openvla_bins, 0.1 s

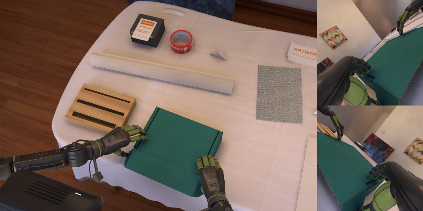R 151 235 1355, -3 -1 100, -17 -99 -1, 85, tips 15 -3 124, 21 97 125, 4 97 125, -13 97 122, -27 97 106. L -85 145 1429, 54 20 82, -69 66 29, 85, tips 15 3 124, 20 -96 126, 4 -97 126, -13 -97 122, -28 -98 106. Base. Camera 1353, -7 -53 -85

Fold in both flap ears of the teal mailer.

128 128 128 128 128 128 227 128 127 128 128 128 128 128 128 128 128 128 128 128 128 128 128 127 128 128 128 128 225 128 128 128 128 128 128 128 128 128 128 128 128 128 128 128 128 128 128
